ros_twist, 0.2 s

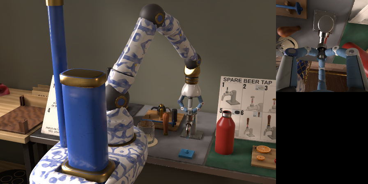R 412 -214 145, -1 0 -100, -34 -94 0, 20, tips 0 -19 132, 16 9 131, -15 8 131. Base. Camera -1066 -548 786, 87 35 -34, 37 -93 -1

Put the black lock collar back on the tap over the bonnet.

twist: {linear: {x: 0.000, y: 0.004, z: 0.004}, angular: {x: 0.00, y: -0.01, z: -2.05}}
gripper: {position: 0.005}
thumb: {thumb_x: 0.000, thumb_y: 0.000, thumb_z: 0.000}
index: {index_x: 0.000, index_y: 0.000, index_z: 0.000}
middle: {middle_x: 0.000, middle_y: 0.000, middle_z: 0.000}
cmd_vel: {linear: {x: 0.000, y: 0.000}, angular: {z: 0.00}}
